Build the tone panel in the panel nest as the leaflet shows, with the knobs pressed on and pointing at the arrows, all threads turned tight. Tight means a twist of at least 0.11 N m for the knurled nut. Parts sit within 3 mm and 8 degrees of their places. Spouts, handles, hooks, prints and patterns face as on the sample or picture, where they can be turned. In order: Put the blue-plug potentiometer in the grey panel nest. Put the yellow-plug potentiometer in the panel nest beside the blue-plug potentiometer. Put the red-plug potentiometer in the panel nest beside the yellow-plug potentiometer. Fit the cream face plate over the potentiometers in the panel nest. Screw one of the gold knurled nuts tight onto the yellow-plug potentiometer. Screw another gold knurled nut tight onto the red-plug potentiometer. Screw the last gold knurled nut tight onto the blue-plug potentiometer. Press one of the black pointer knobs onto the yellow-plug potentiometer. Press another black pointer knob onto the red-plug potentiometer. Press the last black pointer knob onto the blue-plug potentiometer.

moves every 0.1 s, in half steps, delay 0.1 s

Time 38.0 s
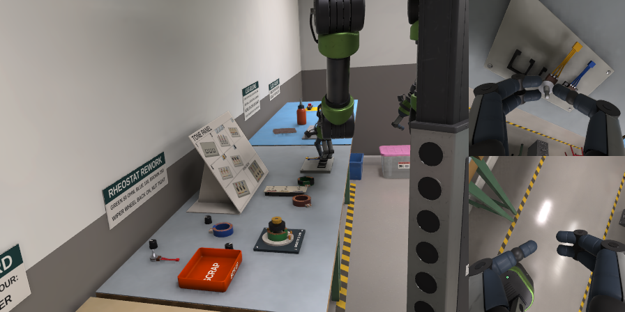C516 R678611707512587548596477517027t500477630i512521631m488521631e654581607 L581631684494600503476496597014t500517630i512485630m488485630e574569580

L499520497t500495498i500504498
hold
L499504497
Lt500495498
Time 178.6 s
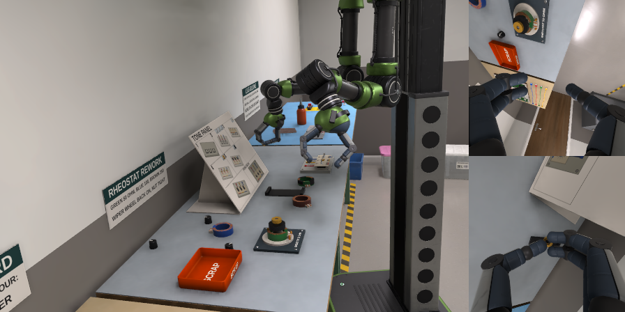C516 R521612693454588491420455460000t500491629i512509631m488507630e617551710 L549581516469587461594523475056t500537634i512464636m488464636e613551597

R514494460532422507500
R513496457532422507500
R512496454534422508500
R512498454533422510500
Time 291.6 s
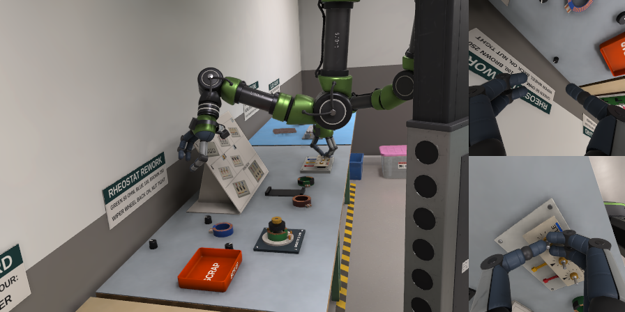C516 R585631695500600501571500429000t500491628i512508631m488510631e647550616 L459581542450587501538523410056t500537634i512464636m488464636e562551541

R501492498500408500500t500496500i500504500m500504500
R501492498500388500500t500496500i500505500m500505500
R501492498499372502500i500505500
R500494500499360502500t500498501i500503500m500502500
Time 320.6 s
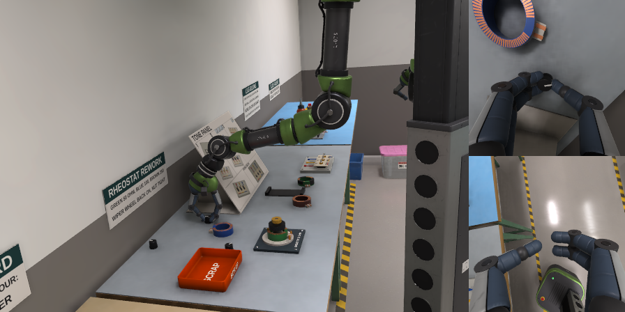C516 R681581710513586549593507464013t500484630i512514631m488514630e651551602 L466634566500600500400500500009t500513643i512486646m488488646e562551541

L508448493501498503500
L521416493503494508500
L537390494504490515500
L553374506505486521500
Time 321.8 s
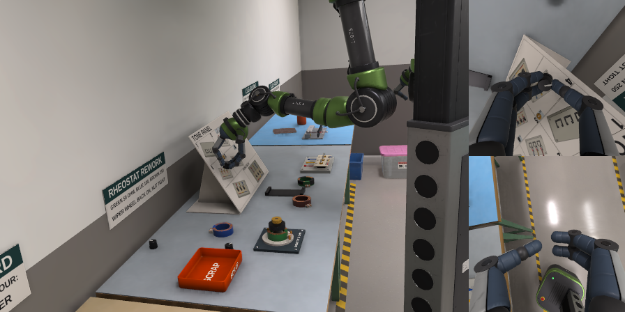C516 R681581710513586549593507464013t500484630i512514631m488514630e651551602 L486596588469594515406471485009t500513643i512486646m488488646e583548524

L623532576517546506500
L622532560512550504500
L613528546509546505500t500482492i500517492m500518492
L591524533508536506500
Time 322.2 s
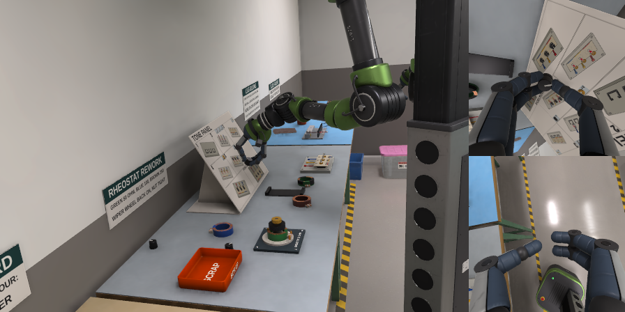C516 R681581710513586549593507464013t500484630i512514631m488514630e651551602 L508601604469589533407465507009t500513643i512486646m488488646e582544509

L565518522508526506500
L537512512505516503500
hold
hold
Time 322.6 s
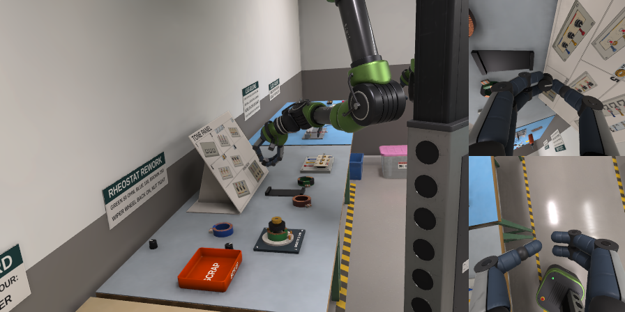C516 R681581710513586549593507464013t500484630i512514631m488514630e651551602 L518604608471587540410462518009t500513644i512486646m488488646e580543504

hold
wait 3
L498500499
hold
hold
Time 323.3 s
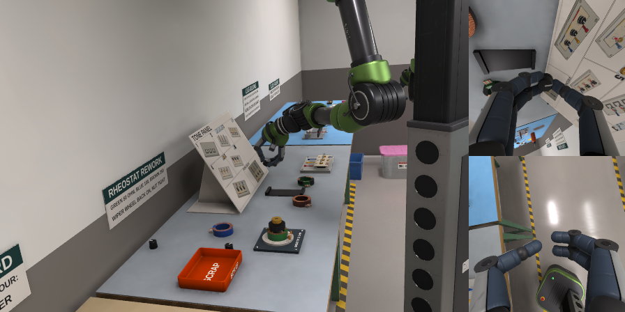C516 R681581710513586549593507464013t500484630i512514631m488514630e651551602 L518604609472587541410462520009t500513644i512486646m488488646e580543504

hold
R501500498
R501510498e500510500 L499510497e501510498
R501524498e500526500 L499526497e501526498
R499540497e500542500 L501540498e501540498
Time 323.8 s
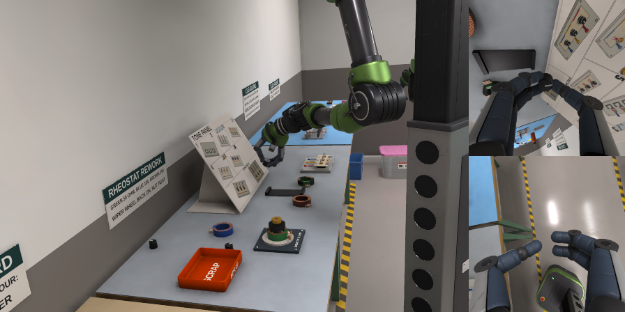C516 R681582710513586549593507464013t500484630i512514631m488514630e651551602 L518605609472587541410462520009t500513644i512486646m488488646e580543504

R499542497e500544500 L501542498e501544498
R501530498e500534500 L501530498e501532498
R500514500
hold
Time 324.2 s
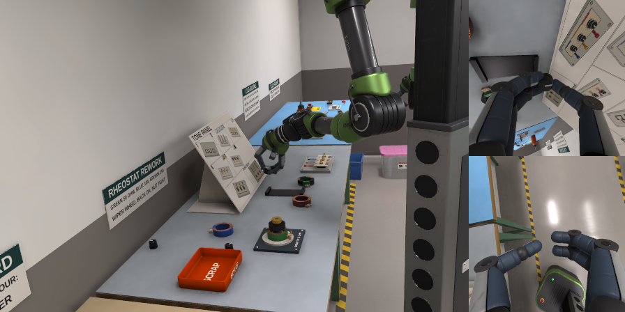C516 R681589710513587549593507464013t500484630i512514631m488514630e651558602 L518611609472587541410462520009t500513644i512486646m488488646e580550504

hold
hold
L515502519499502497500
L534504540499506493500
L557506569498510490500
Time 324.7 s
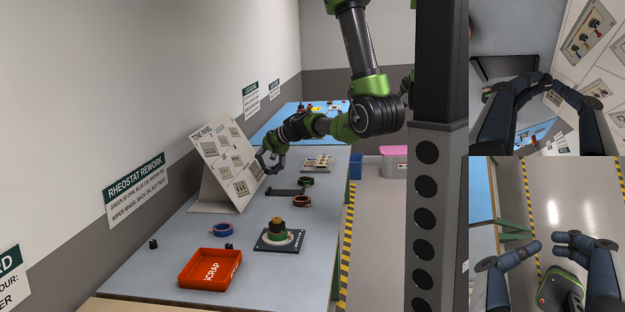C516 R681589710513586549593507464013t500484630i512514631m488514630e651558602 L519612610473587541409463520009t500513644i512486646m488488646e579550504

L575508587500514487500
L589508603502516487500
L598510608503516486500
L601508611505516487500
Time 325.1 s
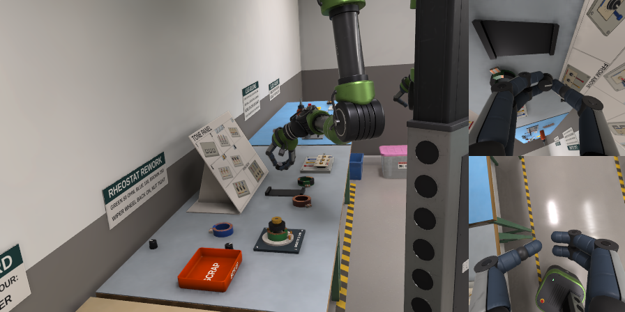C516 R681589710513586549593507464013t500484630i512514631m488514630e651558602 L532613625482589543409468527009t500513644i512487646m488488646e571554511

L601510611506516488500
L601510611505516491500
L601510611500516491500
L601508614493514492500
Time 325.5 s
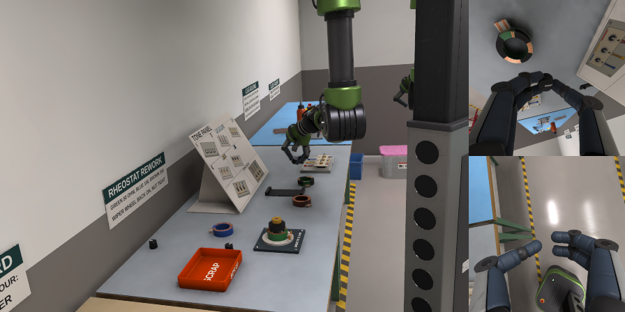C516 R681589710513586549593507464013t500484630i512514631m488514630e651558602 L549615645491588546410473534009t500513644i512487646m488488646e566557526

L601508614482514491500
L600508618468514493500t500483493m500518491
L597508618454514493500
L591508613445512494500
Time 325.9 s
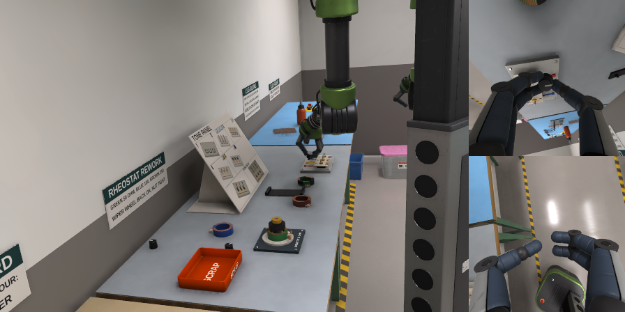C516 R681589710513586549593507464013t500484630i512514631m488514630e651558602 L566617665499594535412482544009t500514644i512487645m488488646e567558549

L579506601442512495500
L562506576449510494500
L543506553462506494500
L521504524479504496500
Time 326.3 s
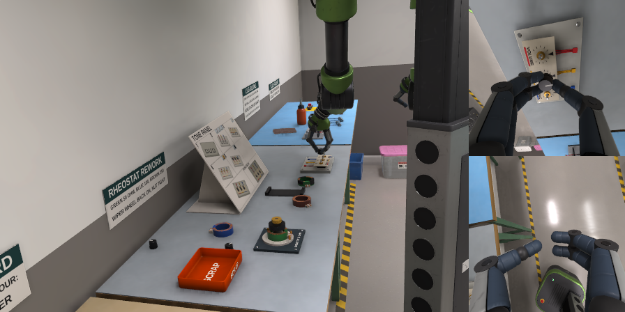C516 R681589711513587548593507464013t500484630i512514631m488514630e651558602 L580620683504600501415502553009t500514644i512487645m488489646e576544589

L507500508
L501498498498500499500
hold
hold
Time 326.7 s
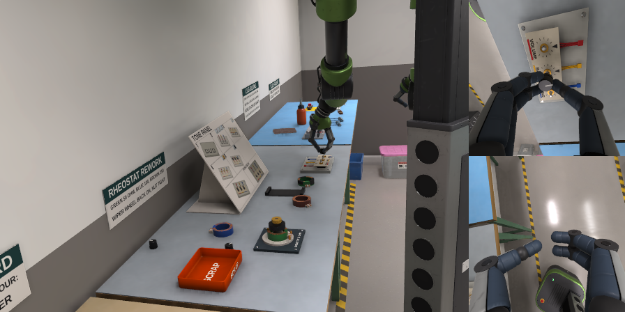C516 R681589710513586549593507464013t500484630i512514631m488514630e651558601 L581620684505600497416505553009t500514644i512487645m488489646e577541593

L498508499503508499500
L496516498503514499500
L496524496
L498524495503506499500
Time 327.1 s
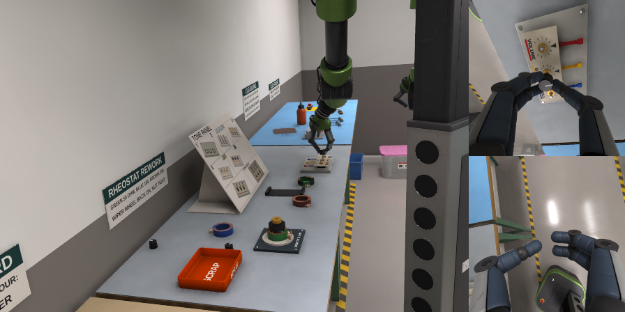C516 R681589710513587548593507464013t500484630i512514631m488514630e651558602 L581622684505600498419505558009t500514644i512487645m488489646e576542593

L498524495
R500498496 L500518496
L499512497
hold
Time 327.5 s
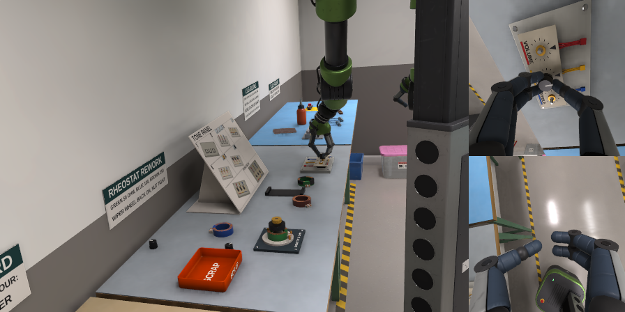C516 R681589710513586549593507464013t500484630i512514631m488514630e651558602 L581625684505600499419505558009t500514644i512487645m488489646e576541593

hold
hold
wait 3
L502496496
hold
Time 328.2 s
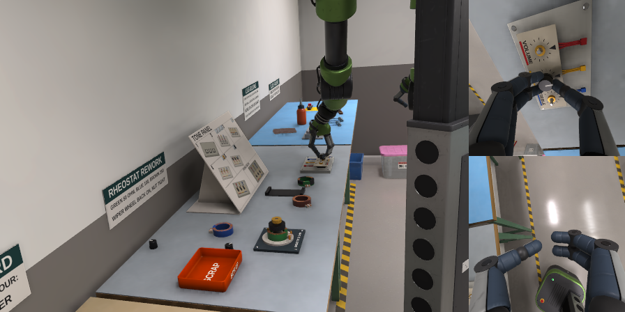C516 R681589710513587549593507464013t500484630i512514631m488514630e651558601 L581626684505600499419505558009t500514644i512487645m488489646e577541594

hold
hold
L499508497
L498518495
L499526493
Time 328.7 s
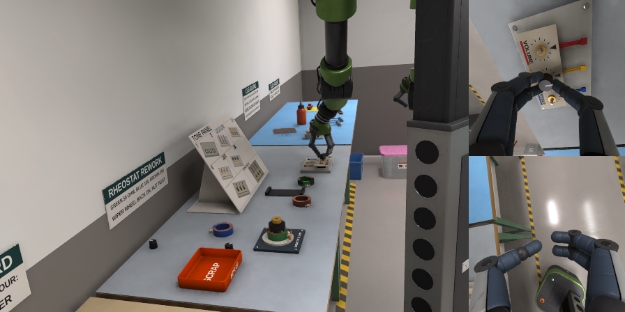C516 R681589710513587549593507464013t500484630i512514631m488514630e651558602 L581627684505600499419505558009t500514644i512487645m488489646e577541594

L498530490
L497536487
L497540487t500479490i500515494m500516493
L497540487
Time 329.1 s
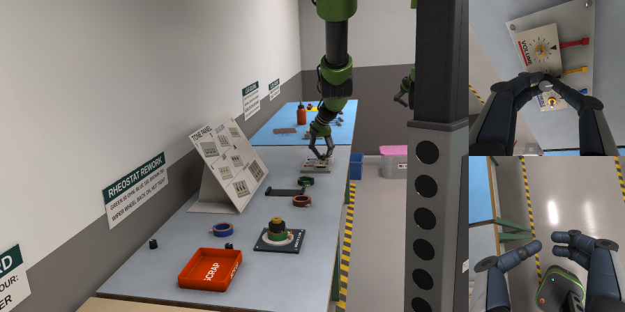C516 R682589709513586549593507464013t500484630i512514631m488514630e651558602 L581627684505600500419504559009t500514644i512487644m488489645e577540595

L497538487
L498522490
L498506495
L498504495
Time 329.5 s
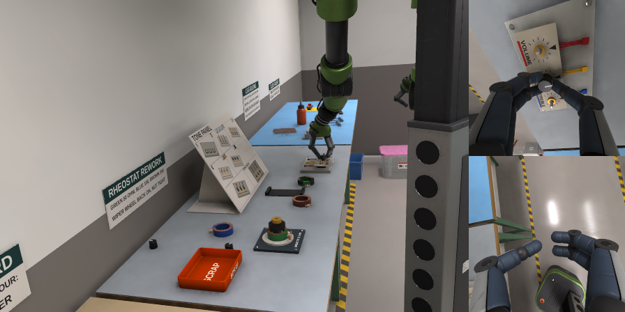C516 R682589709513586549593507464013t500484630i512514631m488514630e651558602 L581628684506600500419505559009t500513643i512486644m488488645e577540595

hold
L501504494
hold
hold
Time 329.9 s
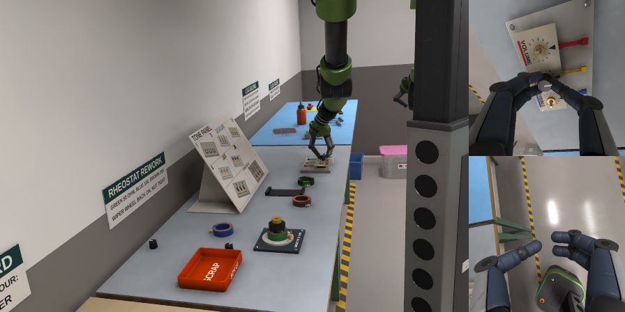C516 R681589710513587548593507464013t500484630i512514631m488514630e651558602 L581627684505600499419505558009t500513643i512486645m488488646e577540595

hold
L499498497
hold
hold
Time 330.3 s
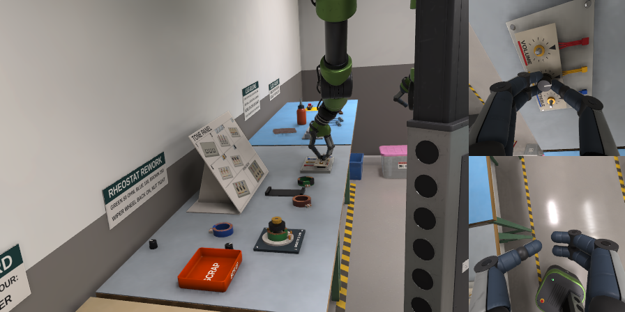C516 R681589710513587549593507464013t500484630i512514631m488514630e651558602 L581627684505600499419505558009t500512643i512486645m488487646e577540595

L499500497
L499498497
hold
hold
hold
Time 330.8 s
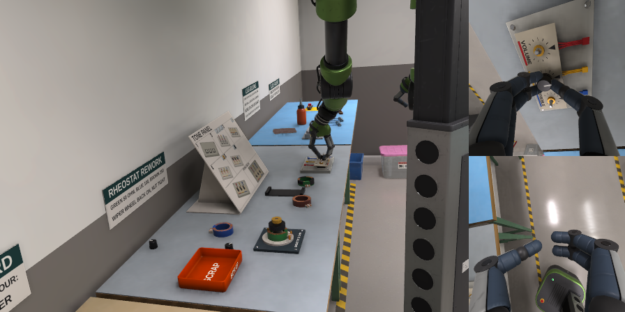C516 R681589710513587549593507464013t500484630i512514631m488514630e651558602 L581627684505600499419505558009t500512643i512485645m488487646e577540594

Lt500483492
Lt500492497i500508498m500509497
Lt500501500i500499500m500499500
Lt500501500i500498500m500498500
Lt500502500i500497500m500497500
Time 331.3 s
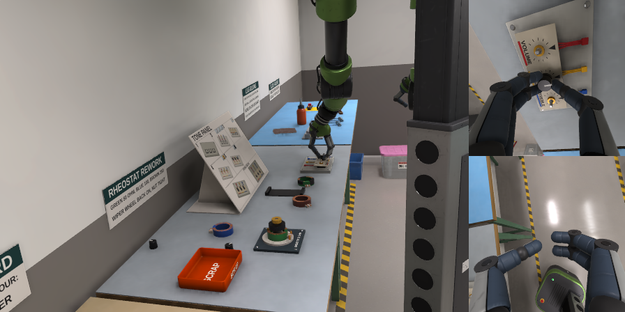C516 R681589710513587549593507464013t500484630i512514631m488514630e651558602 L581627684505600499419505558012t500515644i512484646m488486646e577540594

Lt500503500i500496500m500496500
Lt500507500i500494500m500492500
Lt500507501i500493500m500492500
Li500496500m500495500
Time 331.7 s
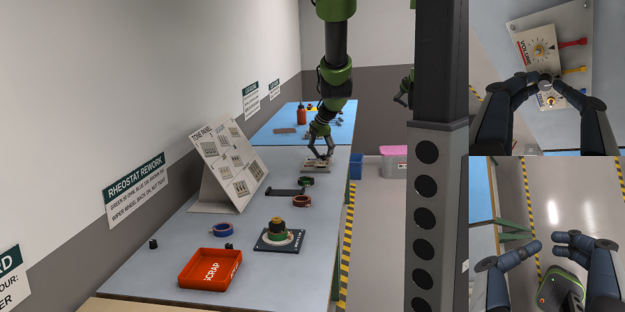C516 R681589710513587549593507464013t500484630i512514631m488514630e651558602 L581627684505600499419505558024t500520644i512478646m488479646e577540594

Lt500503501i500499501
Lt500502501
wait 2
L498488495
L495470488502500501500
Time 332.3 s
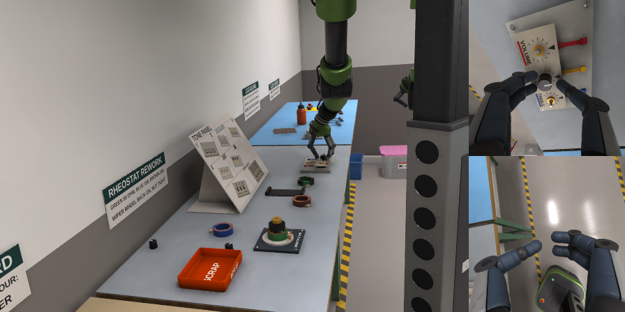C516 R681589710513587549593507464013t500484630i512514631m488514630e651558602 L581627684505600499419505558029t500524646i512477647m488477646e577540594

L476456468510494503500
L447452440520484505500
L420456410528476507500
L405460391532470507500
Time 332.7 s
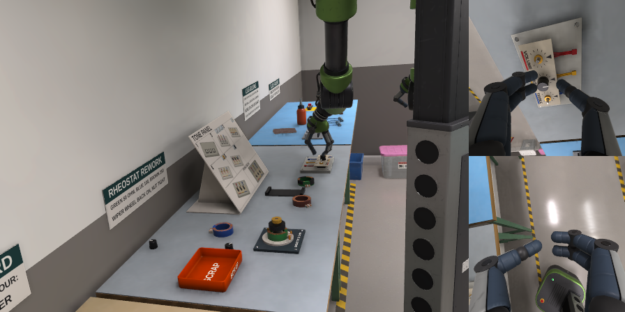C516 R682589710513587548593507464013t500484630i512514631m488514630e651558601 L576620679503600506416499555029t500524646i512477647m488477646e574547585

L395466384532468507500
L393470383532468507500
L395472384529468508500
L395474384526470506500
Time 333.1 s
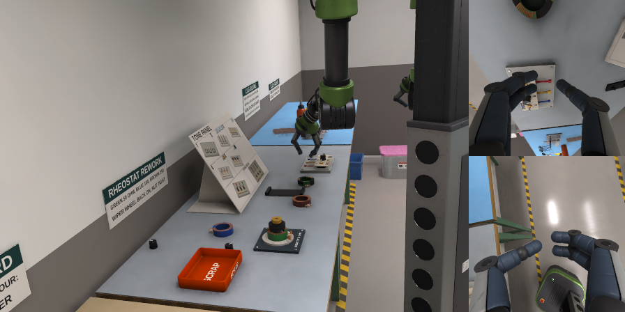C516 R681589710513586549593507464013t500484630i512514631m488514630e651558602 L557614657495596526407486535029t500524646i512477647m488477646e567558551

L394474386523468507500
L394474386520468505500
L395472389515468505500
L395472389512468504500
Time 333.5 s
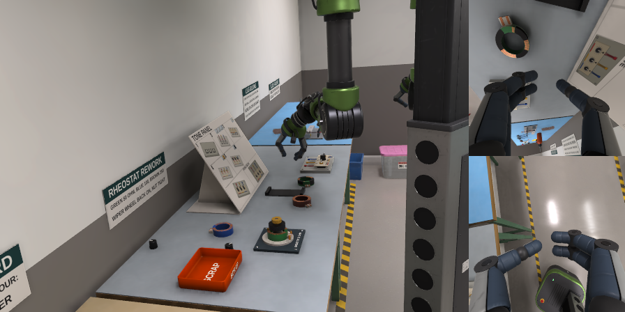C516 R681589710513587549593507464013t500484630i512514631m488514630e651558602 L541610641488593536404480518029t500524646i512477647m488477646e566558534

L394472390505468503500
L396470391501468503500
L395470393495466502500
L395470393493466501500
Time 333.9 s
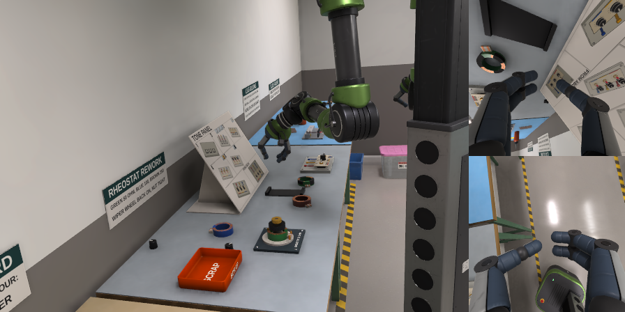C516 R681589710513586549593507464013t500484630i512514631m488514630e651558602 L523605622480591536402479499029t500524646i512477647m488477646e570556519

L392474394488466501500
L395476393487468500500
L394480390485470499500
L398484388485472499500
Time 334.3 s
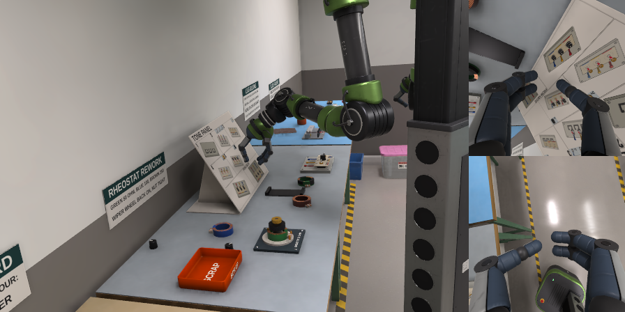C516 R681589710513586549593507464013t500484630i512514631m488514630e651558602 L503600601474593525404479480029t500524646i512477647m488477646e580555518

L397490385484474496500
L399496384484478496500
L398504383485480495500
L397510385488484494500
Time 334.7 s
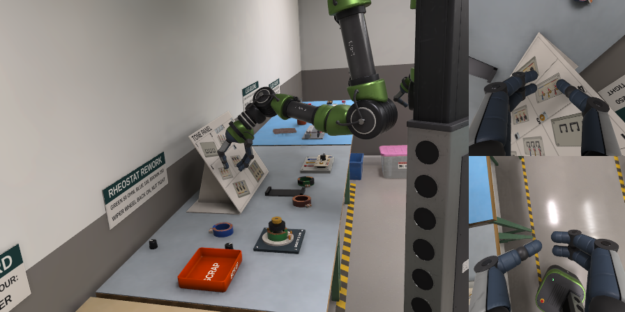C516 R681589710513586549593507464013t500484630i512514631m488514630e651558602 L486599582474596513407480468029t500524646i512477647m488477646e584556526

L395520389488486492500
L390526393491488491500
L385536399490490488500
L382542405492492489500
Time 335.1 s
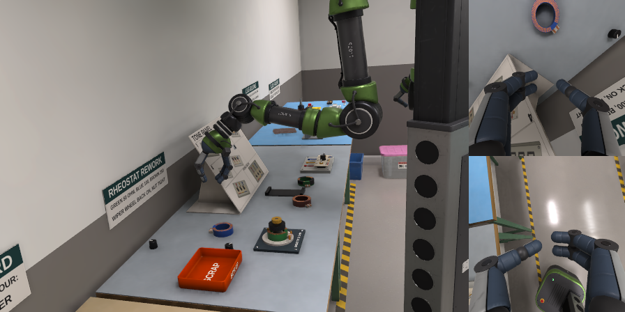C516 R681589710513586549593507464013t500484630i512514631m488514630e651558602 L470602565478597507409482463029t500524646i512477647m488477646e579557534

L379548412493492487500
L378552418494494486500
L376556422495494484500
L374560425495496484500
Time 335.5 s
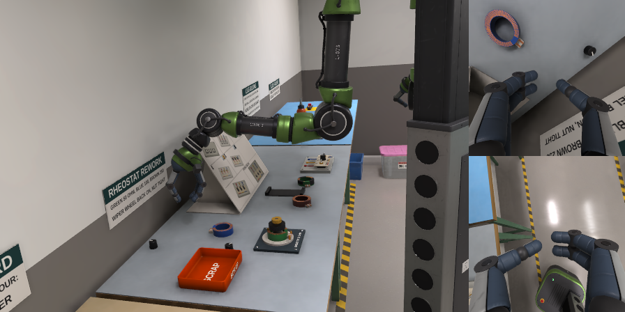C516 R681589710513586549593507464013t500484630i512514631m488514630e651558602 L450611550486599503409489459029t500524646i512477647m488477646e562558541

L380560431496496485500
L390556438498496486500
L409546450497496487500
L430534460498498490500
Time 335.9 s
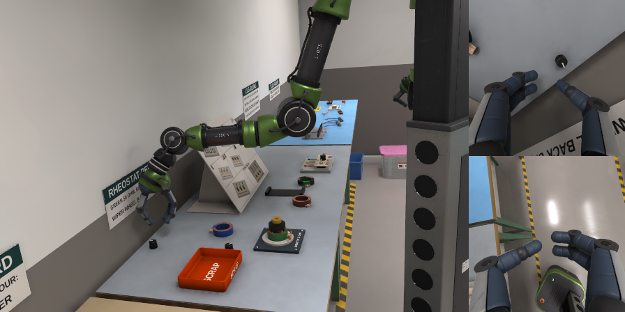C516 R681589710513586549593507464013t500484630i512514631m488514630e651558602 L431621538496600501410497457029t500524646i512477647m488477646e537554542

L457520474498498495500
hold
L490498497t500502500
Lt500503500
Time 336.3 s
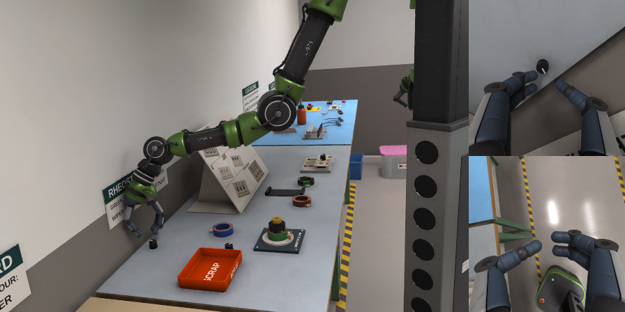C516 R681589710513586549593507464013t500484630i512514631m488514630e651558602 L424626533500600500410500456027t500522645i512477647m488477646e524548540

L495496502
Lt500504500
L498496499
L505500494498502499500t500504500
L512506490
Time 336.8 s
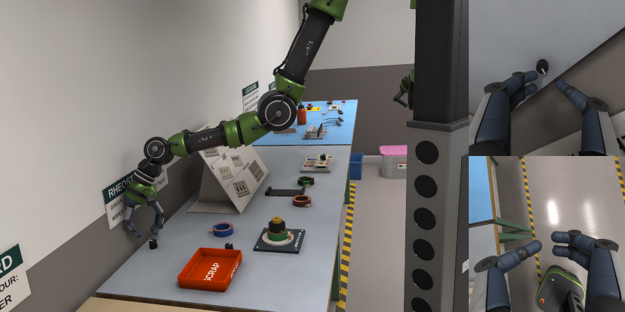C516 R681589710513586549593507464013t500484630i512514631m488514630e651558602 L424626533499600500411500455028t500523645i512477647m488477646e524548540

L517516488t500503500
L519524489500502500500t500500501
L514530494t500498500
L508528497
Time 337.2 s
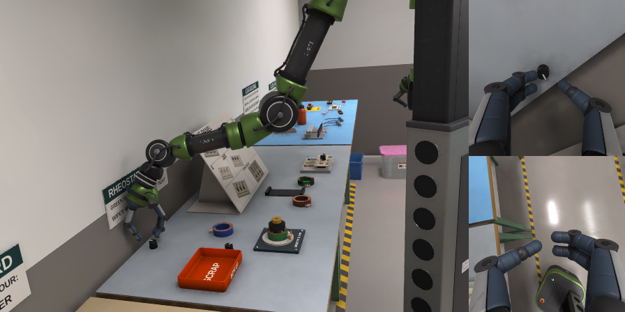C516 R681589710513586549593507464013t500484630i512514631m488514630e651558602 L426628532500600499410500456032t500526645i512477647m488477646e525549540

L503524499
L500516500
hold
L503502499
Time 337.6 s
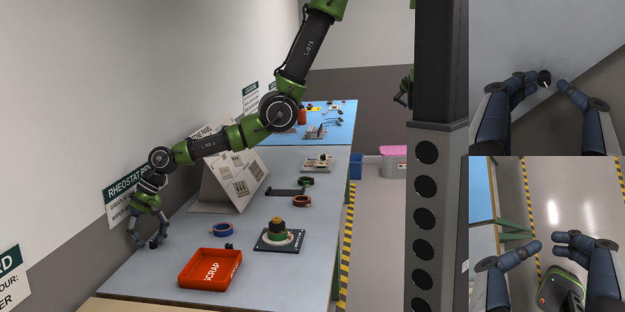C516 R681589710513586549593507464013t500484630i512514631m488514630e651558602 L427633531500600499410500457030t500524645i512477647m488477646e524549540

hold
hold
hold
hold
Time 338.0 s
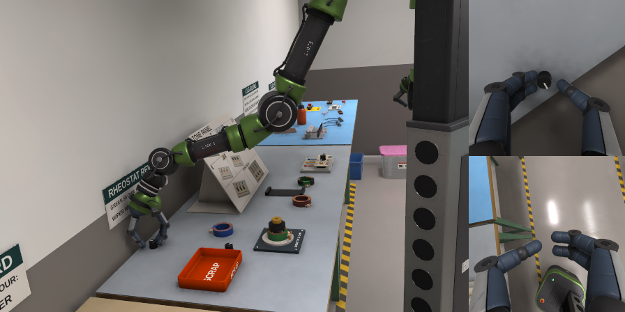C516 R681589710513586549593507464013t500484630i512514631m488514630e651558602 L427633531500600499410499457030t500524645i512477647m488477646e524549540

hold
L502498501
L504498502
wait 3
L504500497t500495500i500505500m500504500
L506500496
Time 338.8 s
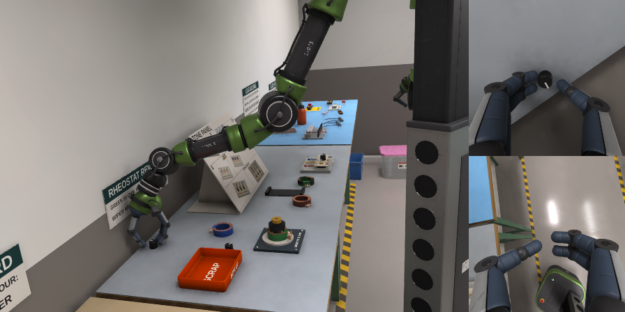C516 R681589710513586549593507464013t500484630i512514631m488514630e651558602 L427633532500600499410499457030t500524645i512477647m488477646e525549540

Lt500495500i500505500m500504500
Lt500495500i500505500m500504500
Lt500495500i500505500m500504500
L503496499t500495500i500505500m500504500
